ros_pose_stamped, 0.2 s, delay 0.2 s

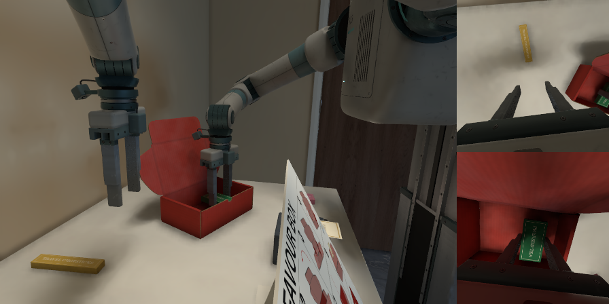R 435 -198 40, -1 0 -100, -55 -84 1, 58. L 589 124 178, 0 0 -100, -5 -100 0, 66. Base. Camera 342 644 393, 8 -97 -23, -100 -9 2
right_pose: {position: {x: 0.4346, y: -0.1976, z: 0.0399}, orientation: {x: 0.958, y: -0.286, z: -0.003, w: 0.003}}
right_gripper: {position: 0.0578}
left_pose: {position: {x: 0.5894, y: 0.1236, z: 0.1784}, orientation: {x: 1.000, y: -0.026, z: 0.001, w: 0.000}}
left_gripper: {position: 0.0664}
base: {forward: 0.0000, left: 0.0000, turn_left: 0.000}

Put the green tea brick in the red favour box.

right_pose: {position: {x: 0.4346, y: -0.1970, z: 0.0190}, orientation: {x: 0.958, y: -0.286, z: 0.001, w: 0.002}}
right_gripper: {position: 0.0747}
left_pose: {position: {x: 0.5896, y: 0.1236, z: 0.1782}, orientation: {x: 1.000, y: -0.026, z: 0.001, w: 0.001}}
